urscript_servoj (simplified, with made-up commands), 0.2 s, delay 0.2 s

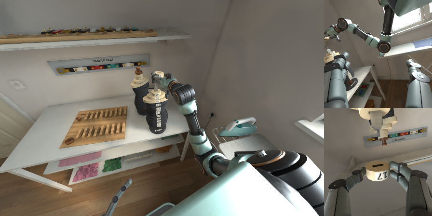R joints 20 12 125 5 -60 -74, 645 -273 502, 100 -1 -8, 2 99 13, 49, tips 0 -33 145, 12 33 146, -12 33 147. L joints -50 6 138 -82 77 154, 196 18 309, 15 -99 5, -90 -16 -40, 126, tips 0 75 145, 12 -74 147, -12 -74 147. Torso joints 797. Base. Head -26 43. Camera 126 -36 784, 66 -32 -68, -44 -90 0
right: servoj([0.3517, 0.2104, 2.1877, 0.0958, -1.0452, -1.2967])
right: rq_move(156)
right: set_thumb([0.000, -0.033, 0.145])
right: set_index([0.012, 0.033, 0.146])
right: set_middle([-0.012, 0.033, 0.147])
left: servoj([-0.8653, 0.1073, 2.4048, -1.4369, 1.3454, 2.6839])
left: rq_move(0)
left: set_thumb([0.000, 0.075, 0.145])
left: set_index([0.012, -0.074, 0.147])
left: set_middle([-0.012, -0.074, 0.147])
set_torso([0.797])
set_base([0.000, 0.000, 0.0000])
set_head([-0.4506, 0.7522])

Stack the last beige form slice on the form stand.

right: servoj([0.3116, 0.2580, 2.1094, 0.2604, -0.8305, -1.4953])
right: rq_move(186)
right: set_thumb([0.000, -0.011, 0.138])
right: set_index([0.012, 0.014, 0.141])
right: set_middle([-0.012, 0.014, 0.143])
